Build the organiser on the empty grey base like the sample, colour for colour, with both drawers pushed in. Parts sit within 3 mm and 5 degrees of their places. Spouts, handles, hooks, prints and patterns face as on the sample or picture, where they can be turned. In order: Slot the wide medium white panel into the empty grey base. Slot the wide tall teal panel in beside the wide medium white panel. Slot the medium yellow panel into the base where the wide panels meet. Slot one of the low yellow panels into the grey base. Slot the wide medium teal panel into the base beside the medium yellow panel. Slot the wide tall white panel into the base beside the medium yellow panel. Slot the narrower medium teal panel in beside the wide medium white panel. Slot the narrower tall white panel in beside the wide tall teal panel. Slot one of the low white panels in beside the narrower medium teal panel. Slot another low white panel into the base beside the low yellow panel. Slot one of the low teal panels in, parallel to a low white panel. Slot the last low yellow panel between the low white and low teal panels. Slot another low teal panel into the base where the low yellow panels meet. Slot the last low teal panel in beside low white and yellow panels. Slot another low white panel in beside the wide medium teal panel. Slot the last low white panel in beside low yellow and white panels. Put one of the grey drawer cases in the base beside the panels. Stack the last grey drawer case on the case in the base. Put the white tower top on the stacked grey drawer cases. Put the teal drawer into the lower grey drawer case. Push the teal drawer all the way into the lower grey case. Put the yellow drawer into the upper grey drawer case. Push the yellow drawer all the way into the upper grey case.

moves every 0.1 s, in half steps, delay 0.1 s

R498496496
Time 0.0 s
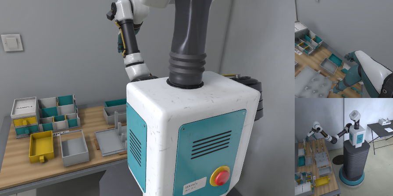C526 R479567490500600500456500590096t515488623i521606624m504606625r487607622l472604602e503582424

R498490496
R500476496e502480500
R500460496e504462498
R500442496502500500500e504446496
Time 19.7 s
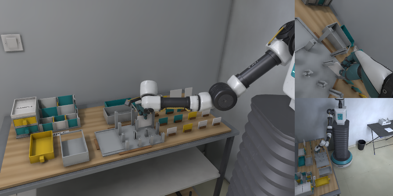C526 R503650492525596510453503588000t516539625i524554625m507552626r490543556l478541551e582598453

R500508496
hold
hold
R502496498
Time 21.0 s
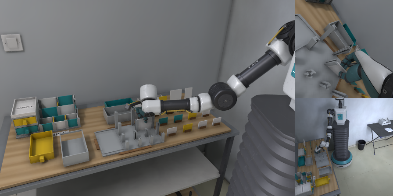C526 R502653492524596510453503588016t516531624i525562625m507562625r490542558l478540552e582598454

R502484498i499499500m499499500r500499505l500500502
R502464498r500499505l500500502
R502442502r500500502
R504428506500500502500r500500502l500500502
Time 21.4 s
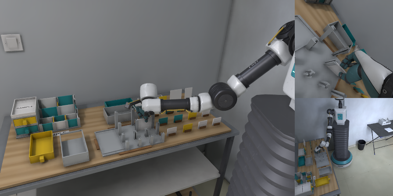C526 R502651492524596510453503588016t515531624i523562625m506563625r490540564l479539556e582598453

R505428520500502504500
R507438539498502506500l500500502
R509454563497502508500
R514468585495504510500
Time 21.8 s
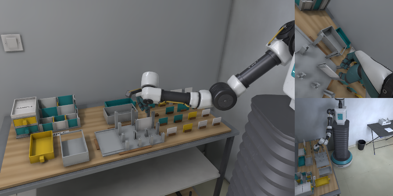C526 R503639495522597509453503588016t515531624i523562625m506562625r490540566l478539558e583599456

R515482599495504512500
R514494605497504512500
R514502609497504512500
R514504609497504514500
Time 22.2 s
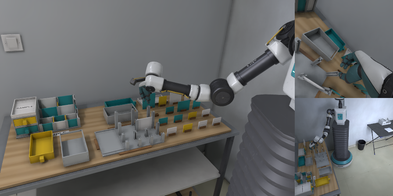C526 R505635514515599506455502589016t515531624i523562625m506562625r490540566l478539559e586600469

R514506611495506514500
R514508607495506514500
R514508605495504512500
R513510597497504512500
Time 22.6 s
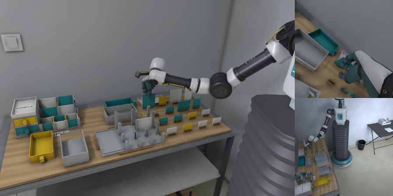C526 R507637535507600502458501591016t515531624i523562625m506562625r490540566l478539559e589598483

R510512579497504510500
R506516551499502508500
R504512526
hold
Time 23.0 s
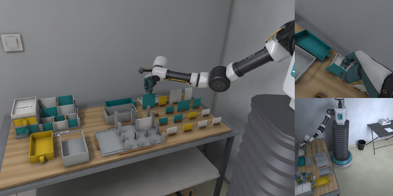C526 R508641551501600499460501592016t515531624i523562625m506562625r490540566l478539559e590594492

hold
hold
hold
R502508502500502502500
R502520504t500505500i500495500m500495500
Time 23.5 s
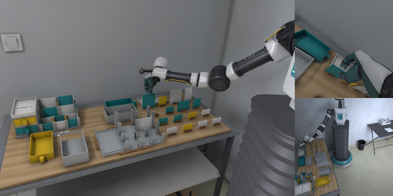C526 R508642553500600500460500591016t515531624i523562625m506562625r490540566l478539559e590594492

R502526502
R502522500t500505500i500495500m500495500
R502512498t500505500i500495500m500495500
Rt500505500i500495500m500495500
